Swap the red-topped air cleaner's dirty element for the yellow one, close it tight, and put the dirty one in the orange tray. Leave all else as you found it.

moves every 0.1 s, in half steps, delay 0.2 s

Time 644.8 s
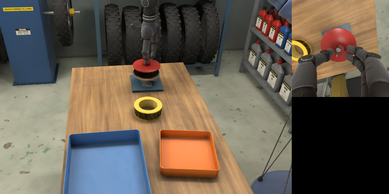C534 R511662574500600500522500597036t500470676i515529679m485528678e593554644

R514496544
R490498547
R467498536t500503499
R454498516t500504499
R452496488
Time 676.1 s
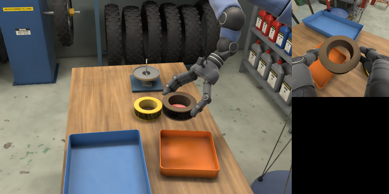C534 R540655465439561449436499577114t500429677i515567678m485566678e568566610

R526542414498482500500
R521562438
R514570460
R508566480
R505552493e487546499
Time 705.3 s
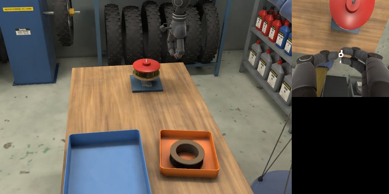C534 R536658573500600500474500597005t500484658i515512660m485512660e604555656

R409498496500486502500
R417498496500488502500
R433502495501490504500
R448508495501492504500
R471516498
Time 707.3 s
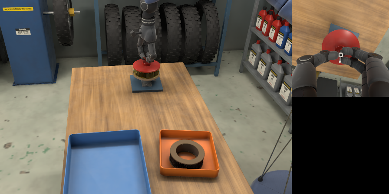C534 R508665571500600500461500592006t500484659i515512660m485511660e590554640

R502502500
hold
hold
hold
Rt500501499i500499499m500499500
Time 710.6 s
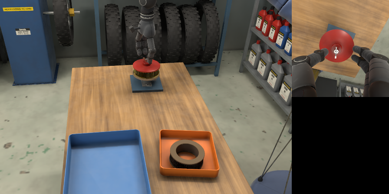C534 R506661575500600500461500592072t500452677i515546678m485546678e592553641

hold
R487496505500502500500
R470496513
R465498516500502500500
R469498517500502500500
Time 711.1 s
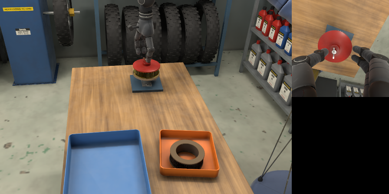C534 R502660577500600500462500592072t500452677i515546678m485547678e591553640

R480496531500504502500
R494496544500504502500
R517496547500504502500e519504529
R537496539502504500500t500503500
R553496517502504500500t500504500
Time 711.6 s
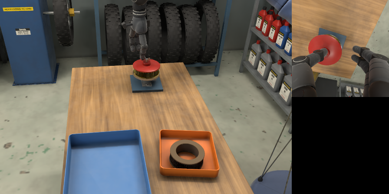C534 R498661586500600499465501594074t500450677i515546678m485547678e592554642

R556496492500504500500
R544498468500504500500
R526498451500504500500
R500498447t500497500
R477496454500504500500t500496500
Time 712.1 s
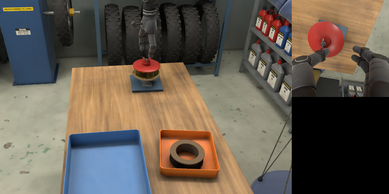C534 R509661583499600500469500595068t500456676i515546678m485547678e596555648

R459496474t500496500
R452498498500504500500t500496500
R460498523500506500500e483502481
R475498543
R501494551500504502500
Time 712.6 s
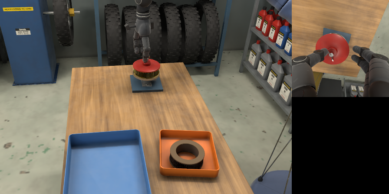C534 R500661579500600500472500596075t500449676i515546678m485547678e590554639

R525496548500504502500t500503500
R544496531500504500500t500504500
R556498510500504500500t500505500
R551496482500504500500
R541496462502504500500
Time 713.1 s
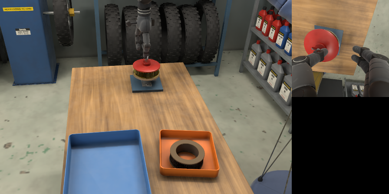C534 R506661589500600499476500597071t500453676i515546678m485547678e596556649

R517496447e485492477
R494498446500502498500t500497501e473492463
R470498460500504498500e468496458
R457498481500506500500t500496501e469502462
R455496508t500497500
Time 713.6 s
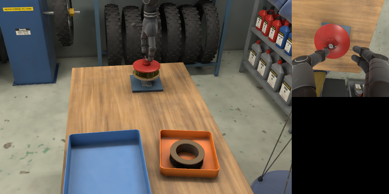C534 R508661578500600500479500598070t500454677i515546678m485547678e593554644

R461496529500504500500t500498500
R483498545500506502500
R505498550500506502500
R532496544500504502500t500503499
R549496526500504502500t500504499
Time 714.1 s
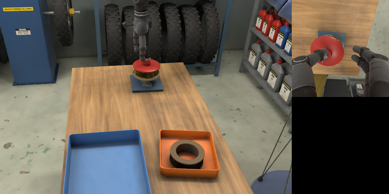C534 R500661586500600500484500599076t500448677i515546678m485547678e592555644

R555496500500504500500t500505499e524504532
R550496476
R533496456500502500500
R510498446500504500500
R485498450500504498500t500497501
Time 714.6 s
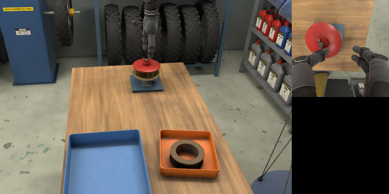C534 R511661585499600500488500599069t500455676i515546678m485547678e598556651

R465498463500504498500t500496501
R454496488500504500500t500496501
R456496512500504502500t500497500
R469496536500506502500t500498500e495504495
R489496550
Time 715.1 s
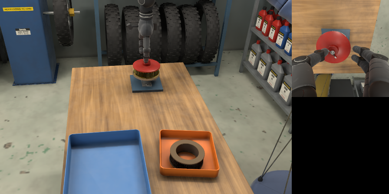C534 R503661579500600500491500600073t500450677i515546678m485547678e591555642

R515496550500504500500t500502500
R536496541500506500500t500504500
R551498517
R556496494500504500500t500505499
R546496469
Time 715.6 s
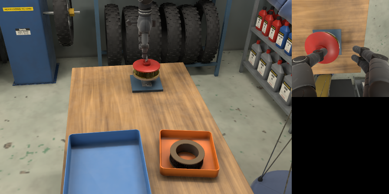C534 R506661589500600499496501600073t500451677i515546678m485547678e597557650

R530496452502502500500e493494487
R502498446502504500500e476490468
R479498451500504500500t500497501e468494460
R461498472498504498500t500496501
R452498494498504500500t500496501
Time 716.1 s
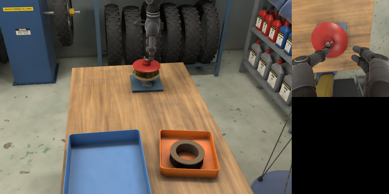C534 R511661579500600500499500600068t500455676i515546678m485547678e595555647

R457496520500504500500t500496501
R474496541500504500500
R499496549500506502500
R521496549t500502499
R542496534500504502500t500504499
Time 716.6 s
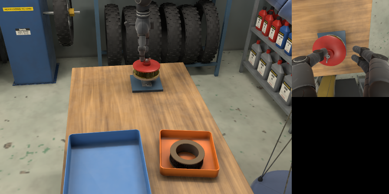C534 R502661585500600500503500600076t500448677i515546678m485547678e593556645

R554498512500504500500t500505499e526506535
R554498484502504500500t500505500
R543496462502504500500
R519496449
R496498448500502498500
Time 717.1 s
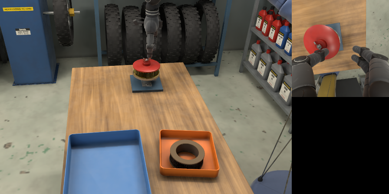C534 R513661586499600500508500600069t500455676i515546678m485547678e599557653

R473498461500504498500t500497500
R458498479500504500500t500496500
R458496505498504500500t500495500
R468496522498504500500t500496500e492502490
R489496507500504502500t500498500
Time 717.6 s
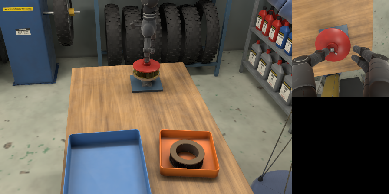C534 R507661579501600500511500599072t500452677i515546678m485547678e592556645

R509496477
R518498461t500502500
R518498463
R513496477
Rt500501500
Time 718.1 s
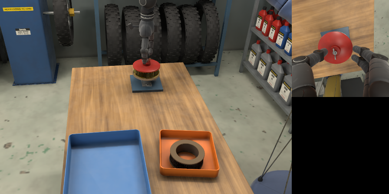C534 R507662574500600500512500599073t500451677i515546678m485547678e591555642

hold
hold
hold
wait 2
R501498496500494500500t500506492i500493489m500492489
R501498494500488500500t500511487i500488482m500488482
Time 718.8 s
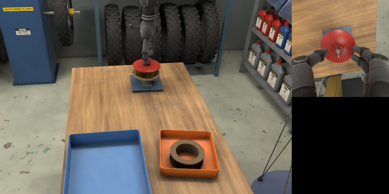C534 R508661573500600500512500599072t500452677i515546678m485547678e591555642

R503496493500486500500t500512483i500489484m500489484
R503496493500484500500t500510489i500490492m500490492
R503500493500486500500i500490498m500490498
R503502495500488500500i500494500m500489500
R501504496500490500500t500503500i500494500m500495500
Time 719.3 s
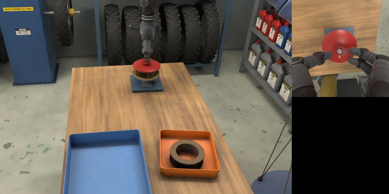C534 R507662572500600500500500600039t500468659i515529661m485529660e590555641

R501504496500492500500t500506500i500495500m500496500
R503506497t500507500
R504508499
R502508500t500504500
R502506498t500500499i500499499m500498499
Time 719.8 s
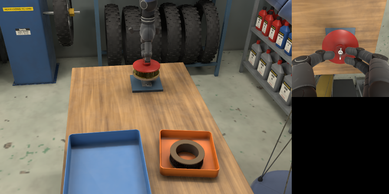C534 R507664572500600500494500600025t500475659i515522660m485522660e590555641

R502506498t500501500i500500499m500500499
Rm500501500
R504500499i500501500m500501500
Rt500504500i500496500m500496500
Rt500505500
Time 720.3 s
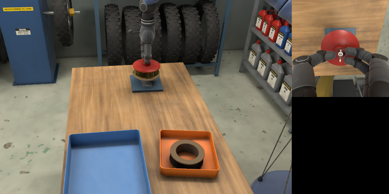C534 R507666571500600500494500600023t500476659i515522660m485522660e589556641

Rt500505500i500496500m500496500
Rt500504500i500496500m500496500
Rt500503500i500496500m500496500
Rt500503500i500496500m500496500
Rt500503500i500496500m500496500
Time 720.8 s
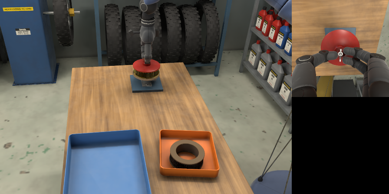C534 R507666571500600500494500600011t500483659i515516660m485516660e589556641

Rt500504500i500496501m500496501
Rt500499500i500496501m500496501
Ri500495500m500499500
Rt500503498i500498498m500498498
Rt500509495i500495496m500495496
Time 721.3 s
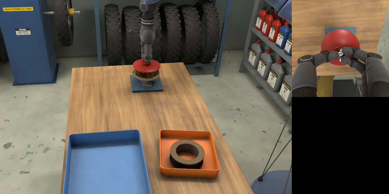C534 R507666572500600500494500600005t500484659i515511661m485511661e589556641

Rt500514492i500492494m500491494
Rt500514492i500490494m500490495
hold
hold
R502496500500532502500m500490495e496506499
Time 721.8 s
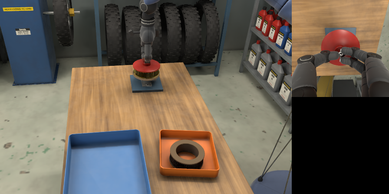C534 R507666571500600500494500600003t500485659i515510660m485511659e589557641

R502498500500566502500
R502498500500580500500
R502496500502580500500e492516500
R502496500502580500500
R502498500502580500500
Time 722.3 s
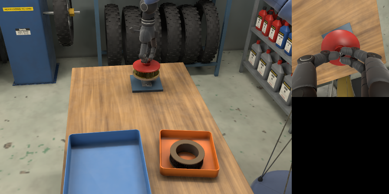C534 R507666571500600499545501589003t500485659i515510660m485511660e589559642

R502498502500580500500e492516502
R504496501500580500500
R504496501502580498500e495504495
R504498501502582498500e497488488
R504498499502582500500
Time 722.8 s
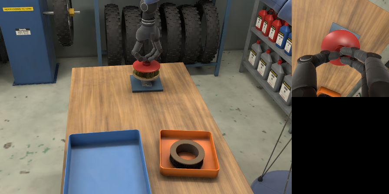C534 R507666571500600499594501535002t500485659i515510659m485511660e589562644

R504496501502580500500e493508497
R504498501500580498500
R504498501500580498500e494510499
R504498501500580498500t500514491i500492496m500488494e498490490
R506498501500582498500
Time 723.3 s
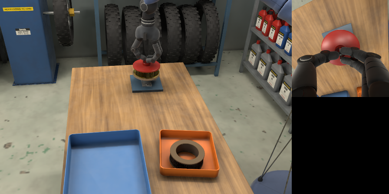C534 R507666571499600499592500461003t500485659i515509659m485512660e588562644

R506498501500582498500e495506497
R506498501500580498500
R506498499500580498500
R506498499500582498500e499496496
R506498499500582498500i500495496m500485492e500486490
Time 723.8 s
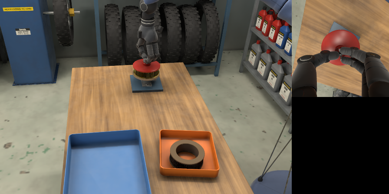C534 R507666571499600500541500409003t500485659i515507659m485514661e588563644

R506498499500582500500
R506498499500582500500
R504498499500582498500i500496498m500483491e492518502
R502500500498582498500i500498500m500483492e496494493
R502500500498582498500e501490494
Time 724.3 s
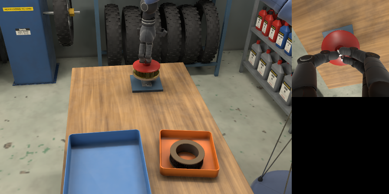C534 R507666571499600500469500405004t500485659i515505657m485518662e588562643

R502500500498584500500t500515490i500499500m500481490
R502500500500578500500m500482491
R502500502500550500500t500514490i500495496m500480490e495512503
Ri500496496m500481491
hold
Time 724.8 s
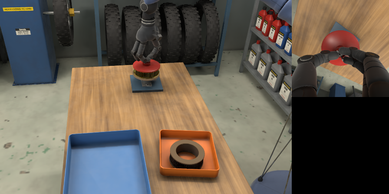C534 R507666571500600501418500443004t500485660i515504657m485520662e588561643

hold
R502500500498486498500t500511493i500498499m500484494
R502500500498466498500t500504498i500499500m500494498
R502500502498462500500t500499500i500501500m500501500
R502500502498464500500t500498500i500502500m500504501e502496500
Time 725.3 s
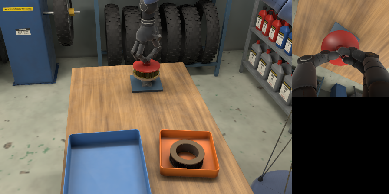C534 R507666571500600500425500433004t500485660i515504657m485518662e588561642

R502498502500470500500t500496500i500503500m500506501
R502496500500478500500t500495500i500503499m500506500
R504496499500484500500t500489499i500517501m500510499
R504492499500488502500t500498499i500513502m500502498
R503476497t500492500i500517502m500507498
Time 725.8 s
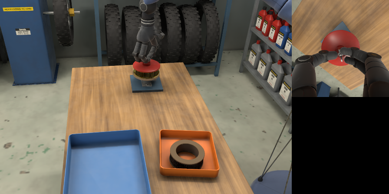C534 R507666572500600500444500417018t500478659i515512657m485525662e589560642

R503460497500498500500t500487502i500517504m500513507
R503444497t500483509i500522516m500521518
R510434498t500478517i500519517m500519515e516458488
R528426496i500511511m500509507e531440491
R546424494i500508505m500503502e536452504
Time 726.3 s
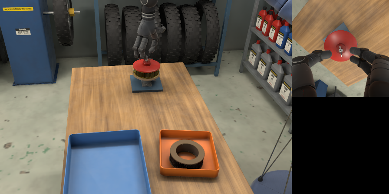C534 R508656572500600500446500416064t500458669i515543673m485547676e592554642

R562436494500500500500t500497502e539466518
R571452496t500500499e543462519
R567464497t500499500i500501501e539468518
R556470496t500499500e528484516
R534482496
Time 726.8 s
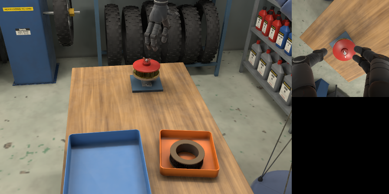C534 R523640571499600500446499416079t500449676i515550678m485550678e604541646

hold
R502498498
hold
hold
hold
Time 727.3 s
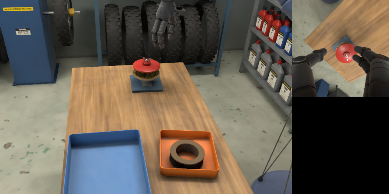C534 R527639571500600500446500416080t500448677i515550678m485550678e606541647

hold
hold
hold
hold
hold
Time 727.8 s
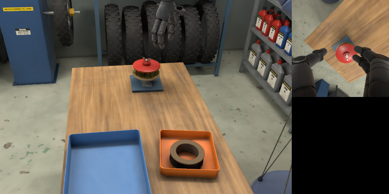C534 R527639571500600500446500416080t500448677i515550678m485550678e606541647

hold
hold
hold
hold
